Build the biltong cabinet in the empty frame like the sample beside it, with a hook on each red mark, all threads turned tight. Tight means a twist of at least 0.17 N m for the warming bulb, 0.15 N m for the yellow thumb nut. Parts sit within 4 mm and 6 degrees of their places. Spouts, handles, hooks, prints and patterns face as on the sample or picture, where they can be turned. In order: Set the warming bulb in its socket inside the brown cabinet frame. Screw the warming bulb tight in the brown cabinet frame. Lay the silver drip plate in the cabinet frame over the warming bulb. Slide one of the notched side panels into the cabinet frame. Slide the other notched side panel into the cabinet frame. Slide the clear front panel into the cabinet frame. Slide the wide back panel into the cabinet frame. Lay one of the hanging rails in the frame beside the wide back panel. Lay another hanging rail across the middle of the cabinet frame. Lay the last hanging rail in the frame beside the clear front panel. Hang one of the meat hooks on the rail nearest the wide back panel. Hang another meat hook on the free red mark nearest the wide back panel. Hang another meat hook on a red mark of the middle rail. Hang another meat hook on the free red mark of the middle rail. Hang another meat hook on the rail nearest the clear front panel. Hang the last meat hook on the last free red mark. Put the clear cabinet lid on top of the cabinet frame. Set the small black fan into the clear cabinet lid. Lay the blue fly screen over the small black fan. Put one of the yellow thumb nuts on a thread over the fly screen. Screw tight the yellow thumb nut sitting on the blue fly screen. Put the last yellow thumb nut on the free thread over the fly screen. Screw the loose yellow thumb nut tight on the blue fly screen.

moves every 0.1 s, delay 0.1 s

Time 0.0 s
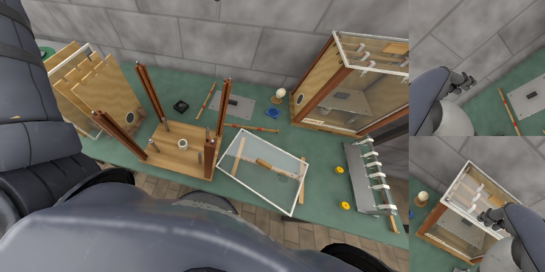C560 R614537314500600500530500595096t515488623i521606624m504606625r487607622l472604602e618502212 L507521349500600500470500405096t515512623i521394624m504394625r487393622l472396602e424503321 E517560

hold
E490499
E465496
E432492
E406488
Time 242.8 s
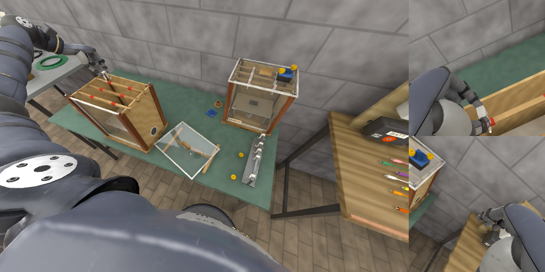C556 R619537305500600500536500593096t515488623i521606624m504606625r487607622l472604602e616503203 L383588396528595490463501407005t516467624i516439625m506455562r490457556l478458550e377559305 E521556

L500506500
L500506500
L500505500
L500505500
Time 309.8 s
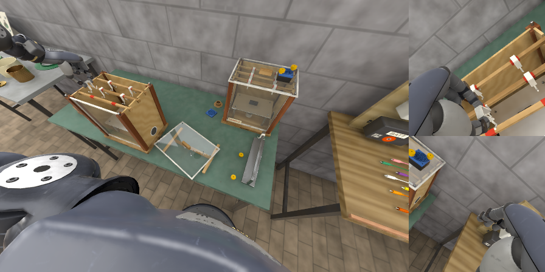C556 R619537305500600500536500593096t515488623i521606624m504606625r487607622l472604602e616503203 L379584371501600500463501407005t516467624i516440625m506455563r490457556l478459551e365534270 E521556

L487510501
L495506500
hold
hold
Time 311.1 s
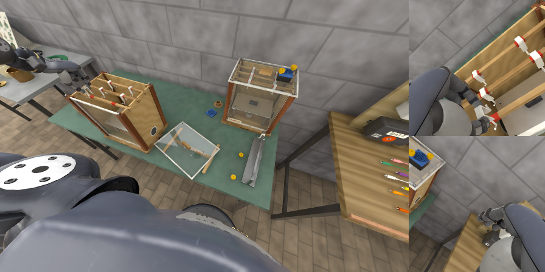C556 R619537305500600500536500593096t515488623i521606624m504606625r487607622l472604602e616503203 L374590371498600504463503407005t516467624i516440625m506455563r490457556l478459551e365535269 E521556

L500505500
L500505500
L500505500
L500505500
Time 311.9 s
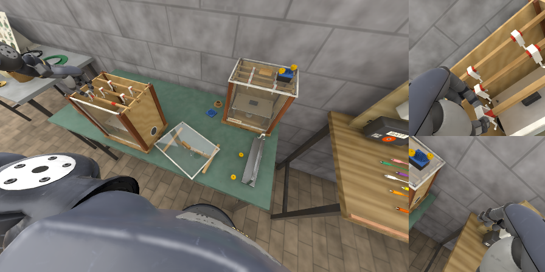C556 R619537305500600500536500593096t515488623i521606624m504606625r487607622l472604602e616503203 L374595370498600503463502407005t516467624i516440625m506455563r490457556l478459551e365535269 E521556

L501505500
L501505499
L500505499
L499505500
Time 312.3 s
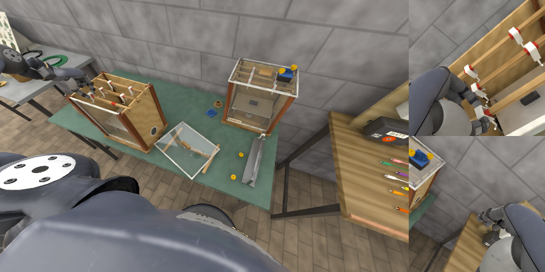C556 R619537305500600500536500593096t515488623i521606624m504606625r487607622l472604602e616503203 L374597370498600503463502407005t516467624i516440625m506455563r490457556l478459551e365536269 E521556

L500505500
L500505500
L500505500
L500505500
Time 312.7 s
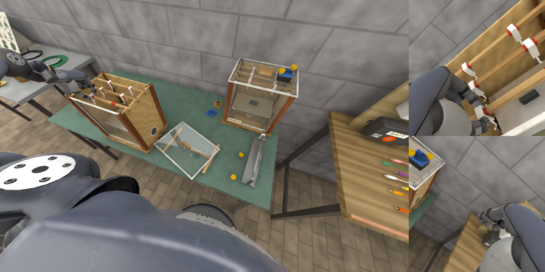C556 R619537305500600500536500593096t515488623i521606624m504606625r487607622l472604602e616503203 L374600370498600503463503407005t516467624i516440625m506455563r490457556l478459551e365536270 E521556

hold
L500501500
hold
hold
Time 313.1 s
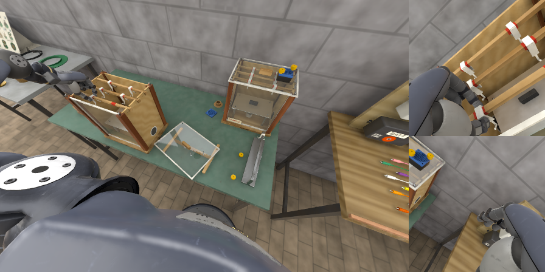C556 R619537305500600500536500593096t515488623i521606624m504606625r487607622l472604602e616503203 L374601370498600503463502407005t516467624i516440625m506455563r490457556l478459551e365536270 E521556

L500499500t501491498i501508498
Lt500497499i500503499
L500499500t500501500i500499500
L500498500t500502500i500498500
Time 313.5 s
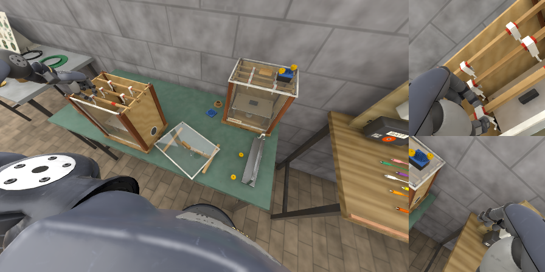C556 R619537305500600500536500593096t515488623i521606624m504606625r487607622l472604602e616503203 L374601370498600503463502407006t516468624i516439626m506455563r490457556l478459551e365536270 E521556

Lt500503500i500497500
hold
Lt500502500m500500501r500500501l500500501
Li500499500m500501505r500500503l500500503
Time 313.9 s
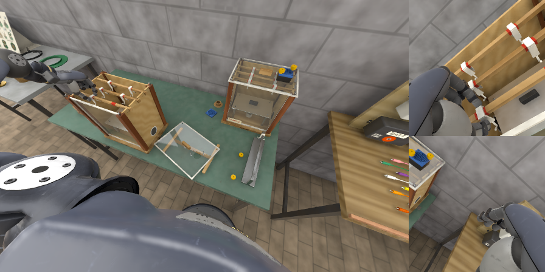C556 R619537305500600500536500593096t515488623i521606624m504606625r487607622l472604602e616503203 L374600371498600504463503407011t515471624i516436625m506455563r490457556l478459551e365536270 E521556

Lm500501504r500501504l500501503
Lm500501507r500502507l501502505
Li499499500r500501504l500501503
L500497500m500499504r500499503l500500503
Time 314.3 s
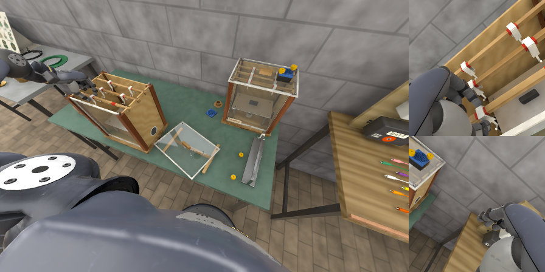C556 R619537305500600500536500593096t515488623i521606624m504606625r487607622l472604602e616503203 L374600370498600503463502407011t515472624i516435626m506457569r490459562l478460556e365536270 E521556

L500491500m500500502r500500502l500500502
L500483500m500500502r500500502
L500475499m500500502
L500468499m500500502r500501501l501500501
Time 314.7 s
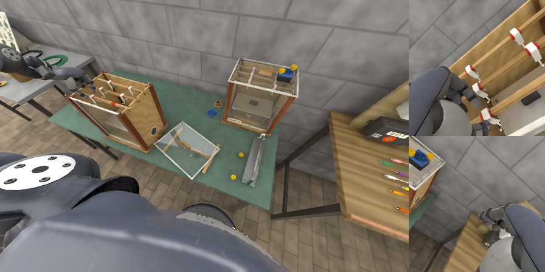C556 R619537305500600500536500593096t515488623i521606624m504606625r487607622l472604602e616503203 L374595371498600504463502407012t515472624i515434626m507457572r490459564l478460558e365536269 E521556

L500462500r500501501
L500462500
L500467500r500500501l500501501
L500474500
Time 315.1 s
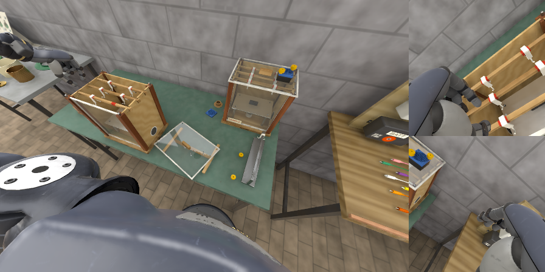C556 R619537305500600500536500593096t515488623i521606624m504606625r487607622l472604602e616503203 L374580370498600504463503407012t515472624i515434626m507457574r490460566l479460559e365534268 E521556

L500482500
L500489500
hold
L500499500
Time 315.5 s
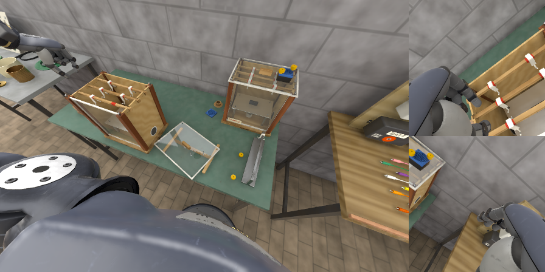C556 R619537305500600500536500593096t515488623i521606624m504606625r487607622l472604602e616503203 L374573370498600503463502407012t515472624i515434626m507457574r490460566l479461560e365533269 E521556

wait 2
L501500500
L502501501
L506503504500502501500
L511505508499504503500
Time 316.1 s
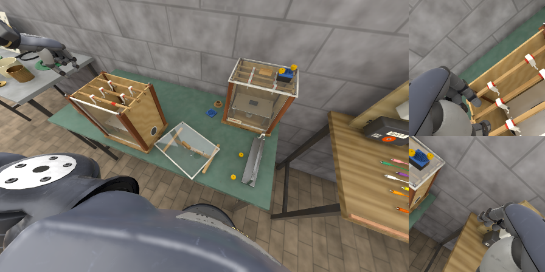C556 R619537305500600500536500593096t515488623i521606624m504606625r487607622l472604602e616503203 L374573371498600503463502407012t515472624i515434626m507457574r490460566l479461560e365534269 E521556

L516508511499505503500e500511515
L521510514499507504500
L526511517500508505500
L530512519500509506500
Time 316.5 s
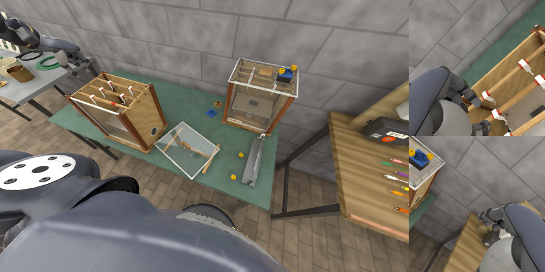C556 R619537305500600500536500593096t515488623i521606624m504606625r487607622l472604602e616503203 L382577376493600503455499411012t515472624i515434626m507457574r490460566l479461560e366538275 E521556

L535512521500510506500
L539511523501510506500
L543511524502510507500
L547509525504511507500
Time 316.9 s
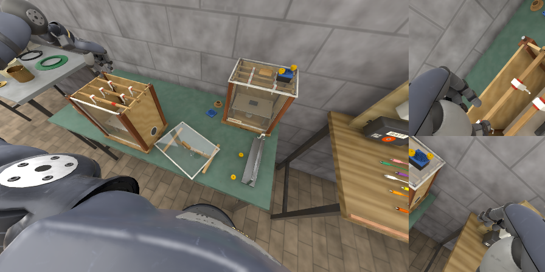C556 R619537305500600500536500593096t515488623i521606624m504606625r487607622l472604602e616503203 L397582385484599505443495418012t515472624i515434626m507457574r490460566l479461560e368546288 E521556

L553507524505511506500
L563506521505513504500
L577505515504516502500
L588502508504519500500
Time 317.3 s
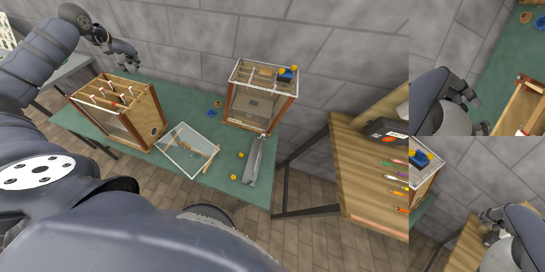C556 R619537305500600500536500593096t515488623i521606624m504606625r487607622l472604602e616503203 L422585395479597515429495430012t515472624i515434626m507457574r490460566l479461560e377558304 E521556

L595499502504521498500
L598499495503521496500
L600500486500520495500
L601500478498519495500e550511532
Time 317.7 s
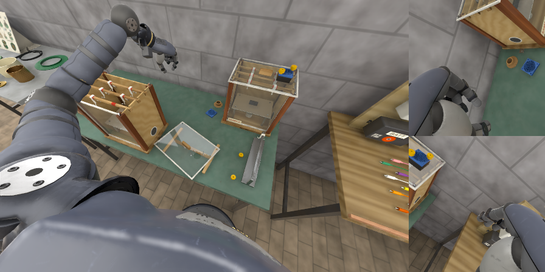C556 R619537305500600500536500593096t515488623i521606624m504606625r487607622l472604602e616503203 L463585395488596524411500454012t515472624i515434626m507457574r490460566l479461560e393567321 E521556

L600497471498519496500e552506529
L595493465499520496500e554503525
L590491459500520497500e555501521
L583489454500519498500e555497517
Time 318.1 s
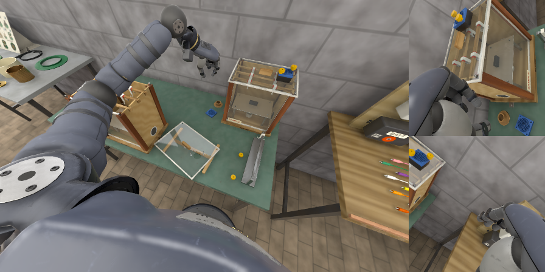C556 R619537305500600500536500593096t515488623i521606624m504606625r487607622l472604602e616503203 L506583382500597524402504482012t515472624i515434626m507457574r490460566l479461560e416571333 E521556

L576488450501518499500e553497512
L568488448502517500500e550495508
L560489448502516500500e548493505
L552489450502515500500e544491502
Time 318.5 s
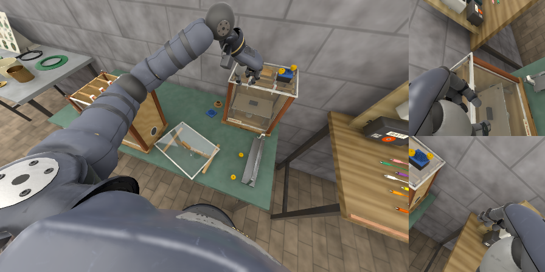C556 R619537305500600500536500593096t515488623i521606624m504606625r487607622l472604602e616503203 L538579360506597525400504509012t515472624i515434626m507457574r490460566l479461560e440569339 E521556

L544490452502513501500e540490500
L536491455503512501500e536492498
L530493459503511501500e530492497
L524495465502509501500
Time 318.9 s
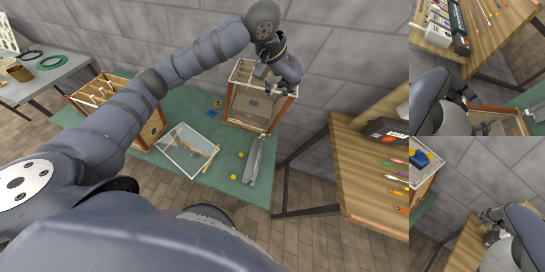C556 R619537305500600500536500593096t515488623i521606624m504606625r487607622l472604602e616503203 L556574340510596527404502528012t515472624i515434626m507457574r490460566l479461560e458565339 E521556

L518496472502507500500
L513498479501505500500
L508498486501504500500
L504499493
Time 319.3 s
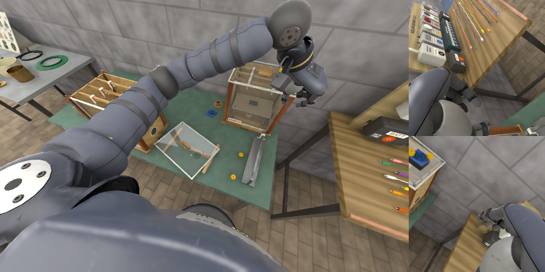C556 R619537305500600500536500593096t515488623i521606624m504606625r487607622l472604602e616503203 L564573328512595528407500537012t515472624i515434626m507457574r490460566l479461560e467562338 E521556

hold
hold
L499492500t500503500i500498500
L499485500t500511500i500490500
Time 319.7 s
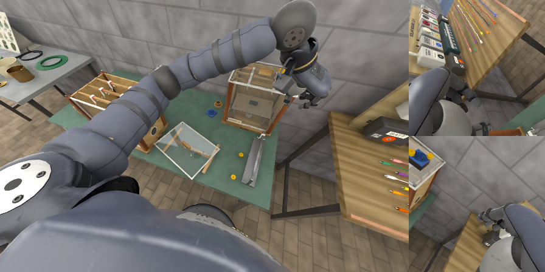C556 R619537305500600500536500593096t515488623i521606624m504606625r487607622l472604602e616503203 L565573327512595529408500538012t515472624i515434626m507457574r490460566l479461560e468562337 E521556

L500487501t500511500i500489500
L501497502i500492500
L502511504
L502525505
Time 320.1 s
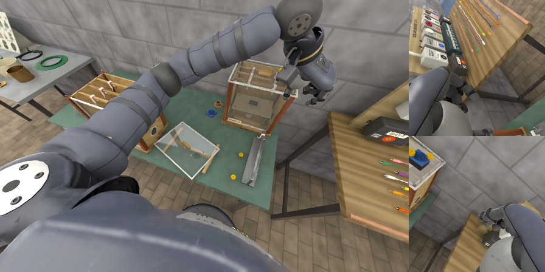C556 R619537305500600500536500593096t515488623i521606624m504606625r487607622l472604602e616503204 L565569328512595529408500538028t515482624i515423626m507457574r490460566l479461560e469559337 E521556

L502537506
L503544508m500500501
L505548511
L506549515
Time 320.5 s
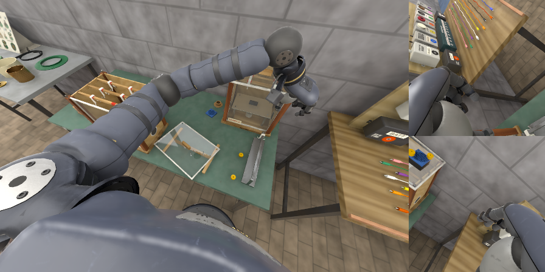C556 R619537305500600500536500593096t515488623i521606624m504606625r487607622l472604602e616503203 L566586331512595528408500538028t515483624i515423626m507457574r490460566l479461560e467568336 E521556

L508547520
L510545523
L511544525
L512544526e508512493
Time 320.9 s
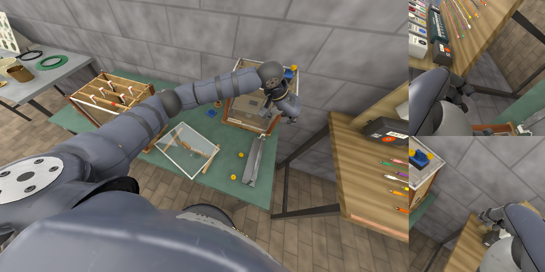C556 R619537305500600500536500593096t515488623i521606624m504606625r487607622l472604602e616503203 L570606340512595528408500538029t515483624i515423626m507457575r490460566l479461560e467578334 E521556

L511544525
L511545524
L510545523
L509544521
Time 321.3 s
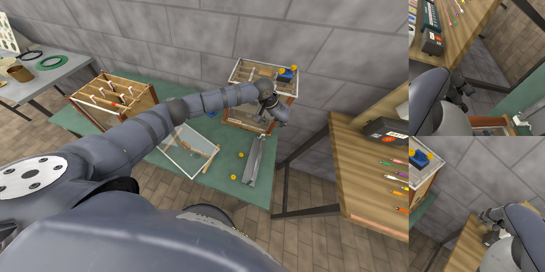C556 R619537305500600500536500593096t515488623i521606624m504606625r487607622l472604602e616503203 L575626351512595528408500538029t515483624i515423626m507457575r490460566l479461560e471584330 E521556

L507540516
L505535510e513505491
L503525504e508499497
L500516501e503498500
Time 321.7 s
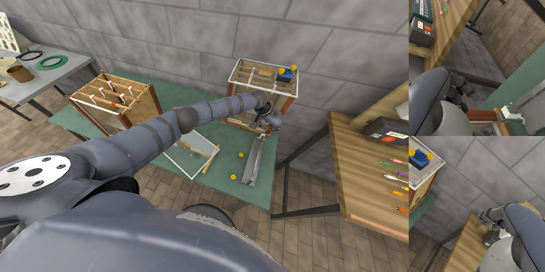C556 R619537305500600500536500593096t515488623i521606624m504606625r487607622l472604602e616503203 L578642357512595528408500538029t515483624i515423626m507457575r490460566l479461560e478588325 E521556

L499508499e500499501
hold
L500499500
hold
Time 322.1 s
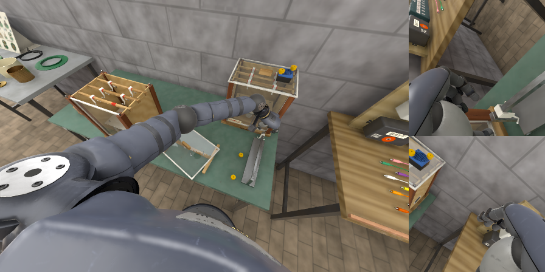C556 R619537305500600500536500593096t515488623i521606624m504606625r487607622l472604602e616503203 L578646357512595529408500538029t515483624i515423626m507457575r490460566l479461560e479587325 E521556

L500500500t500496500i500505500
L499505497499499500500t500495500i500506500
L498511494499497500500t500495500i500506500
L496515492500497500500t500495500i500506500
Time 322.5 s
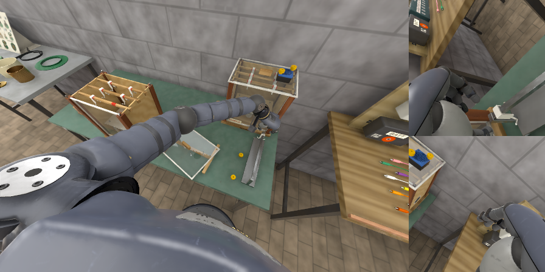C556 R619537305500600500536500593096t515488623i521606624m504606625r487607622l472604602e616503203 L578647356512595528407500537023t515480624i515428626m507457575r490460566l479461560e479587325 E521556

L496515493500498500500t500496500i500506500
L498512497500498500500t500496500i500506500
L500509500t499496500i500506500
Lt499495500i500506500
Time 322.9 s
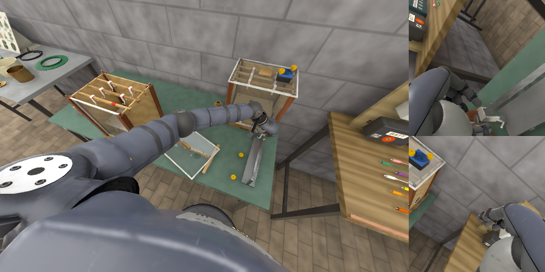C556 R619537305500600500536500593096t515488623i521606624m504606625r487607622l472604602e616503203 L577653354511595529406500534015t516475625i515435626m507457575r490460566l479461560e477591324 E521556

L500502501t500495500i501506500
Lt500495500i501507500
Lt500495500i501507500
Lt500498499i500504498
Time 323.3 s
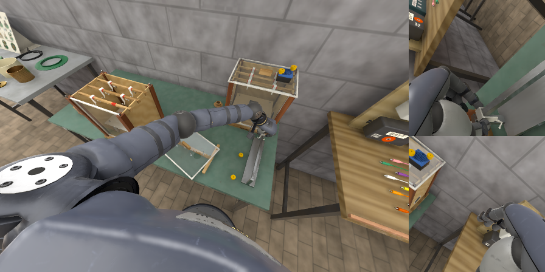C556 R619537305500600500536500593096t515488623i521606624m504606625r487607622l472604602e616503203 L577654354511595529406500534007t515470625i516440627m507457575r490460566l479461560e478591323 E521556

Lt501493498i501508497m500500498r500500498l500499499
Lt501489496i502511495m500500497r500500497l501500497
Lt501488497i502512496m500500497
Lm500500497r500500497l501499497
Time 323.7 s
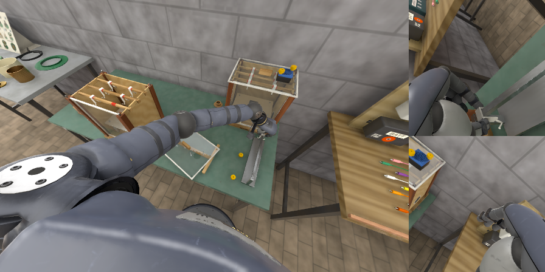C556 R619537305500600500536500593096t515488623i521606624m504606625r487607622l472604602e616503203 L577654354511595529406500534006t515469624i516441626m507456572r490460564l479461558e478591323 E521556

Lm500500497r500500497l501499497
Li502512496m500500497r500500497
Lm500500497r500500497l500500498
hold
L500499500m500500497r500499497l500500498e501505497
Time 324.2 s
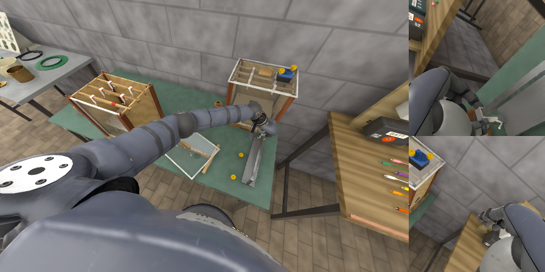C556 R619537305500600500536500593096t515488623i521606624m504606625r487607622l472604602e616503203 L577654354511595529406500534006t515469624i516441626m507456568r490460560l479460554e478591323 E521556

Le502512492
Lm500500497l500499498e503514489
Lm500500497r499499498e503514488
Le504513488
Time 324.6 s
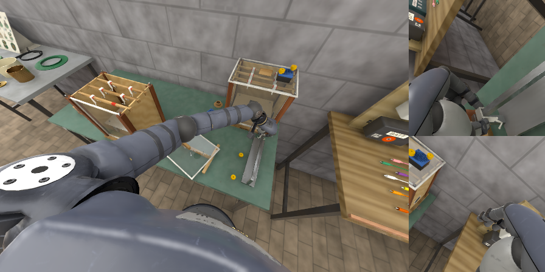C556 R619537305500600500536500593096t515488623i521606624m504606625r487607622l472604602e616503203 L577653354511595528406500534006t515469624i516441626m507456565r491459558l479460552e478595320 E521556

Le505513487
Lm500499499r500498499l500499499e506510488
hold
hold
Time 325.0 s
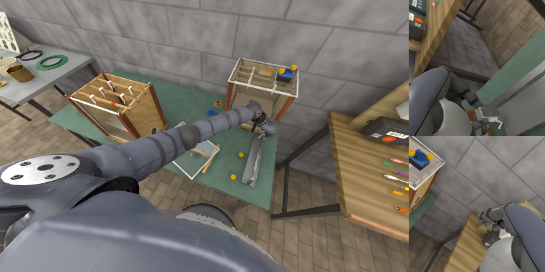C556 R619537305500600500536500593096t515488623i521606624m504606625r487607622l472604602e616503203 L577653354511595529406500534006t515469624i516441626m507456563r490458556l478459551e480600315 E521556

hold
L499492500
L500483500e494493510
L500474501e491485517
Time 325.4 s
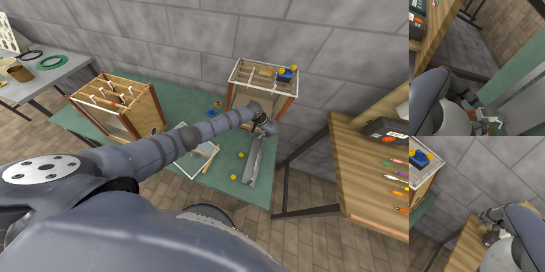C556 R619537305500600500536500593096t515488623i521606624m504606625r487607622l472604602e616503203 L577652354511595529406500534006t515469624i516441626m507455563r490457556l478458551e480600315 E521556

L498469500e489481521
L491469500e482484520
L482472500500499500500e476492516
L470476501500496500500e466500513
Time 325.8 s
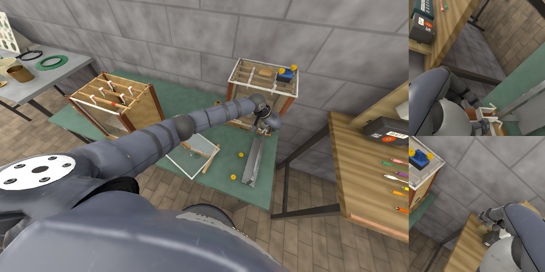C556 R619537305500600500536500593096t515488623i521606624m504606625r487607622l472604602e616503203 L575640354511595529406500534006t515469624i516441626m507455563r490457556l478458551e475594323 E521556

L460478501500493500500
L453481501500492500500e455508506
L450482501499491500500e455509502
L449484502499489501500
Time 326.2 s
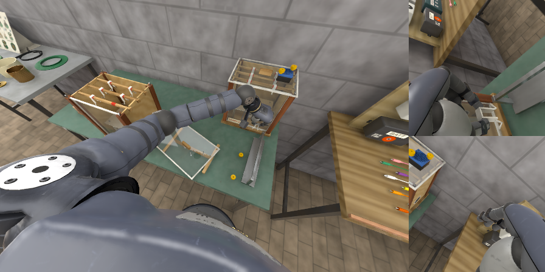C556 R619537305500600500536500593096t515488623i521606624m504606625r487607622l472604602e616503203 L559630355508595530403500526006t515469624i516441626m507455563r490457556l478458551e458595327 E521556

L449484502500488501500
L450483502500488500500
L450482502499487500500
L451481502499486501500
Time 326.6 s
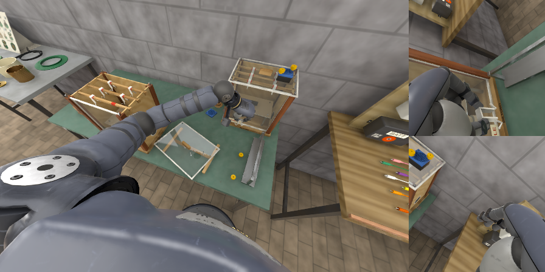C556 R619537305500600500536500593096t515488623i521606624m504606625r487607622l472604602e616503203 L537623355503595531400501509006t515469624i516441626m507455563r490457556l478458551e438597327 E521556

L451480502500486501500
L452479503500485501500
L452478503500485500500
L453476503500485500500t502489497
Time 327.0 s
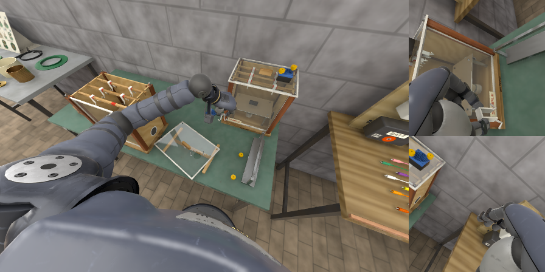C556 R619537305500600500536500593096t515488623i521606624m504606625r487607622l472604602e616503203 L516614356496595531401500488006t515469624i516441626m507455563r490457556l478458551e421594325 E521556

L453475502499484501500
L454475503499484501500
L454474503500484500500
L454474503500484500500
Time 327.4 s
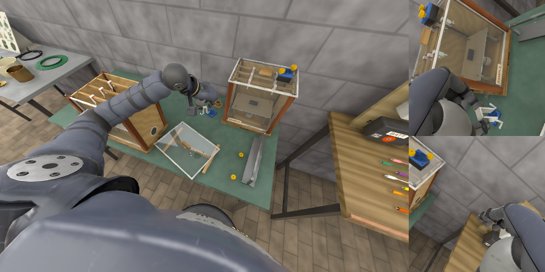C556 R619537305500600500536500593096t515488623i521606624m504606625r487607622l472604602e616503203 L495603357490595529406500465006t515469624i516441626m507455563r490457556l478458551e406587321 E521556

L454475503500484501500
L453477503499485501500
L452478502499485500500
L451481502500485500500
